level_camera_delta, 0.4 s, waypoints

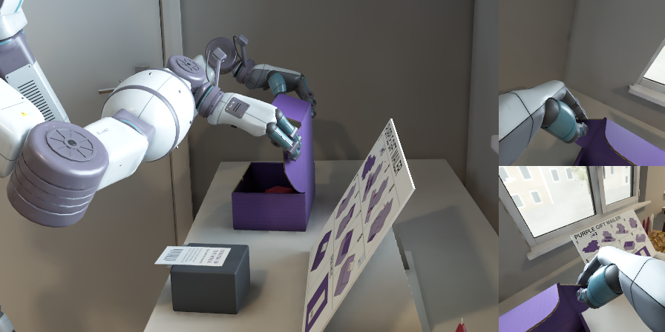R 67 348 1369, 59 69 41, 59 -2 -81, 0, tips 20 49 153, 30 66 154, 6 72 155. L 118 346 1665, 41 69 -59, -83 2 -56, 0, tips 21 -49 152, 30 -66 154, 5 -72 155. Base. Camera 543, -1 27 96, 100 4 0

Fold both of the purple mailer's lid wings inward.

R481505526500511498501t503513496i500494498m501492497 L473505483499487498500t503489497i500508497m501506497 B500500500
